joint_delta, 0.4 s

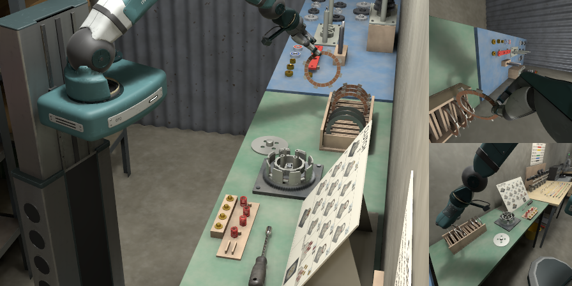R joints -70 47 86 -2 -70, 336 667 230, 69 25 -68, -48 86 -18, 0, tips 15 41 124, 17 54 125, 6 44 63. Torso joints 774. Base. Camera 1182 -1097 1041, -50 71 -50, 83 56 -2

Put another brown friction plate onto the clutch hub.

R539408739404169500t501510496i501489496m500500500 B500500500
